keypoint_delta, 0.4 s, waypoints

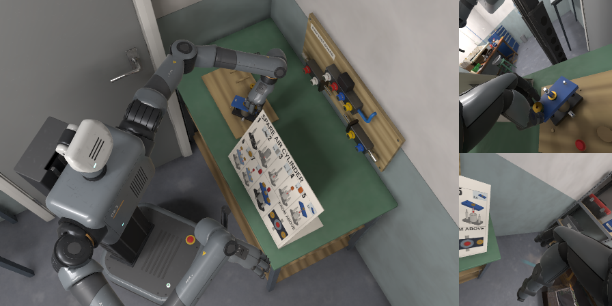R 4 1450 290, 0 100 0, 91 0 -41, 96, tips 17 -13 122, 29 106 124, 6 107 125, -18 107 121. L 42 1633 929, 1 100 1, 59 -1 81, 24, tips 17 -27 123, 25 -69 125, 6 -67 123, -13 -42 58. Camera 1745, -3 91 40, 100 4 0

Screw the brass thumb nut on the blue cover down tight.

R499500500 L499500501461500511541500489t500503500i500499500m500498501r500501508
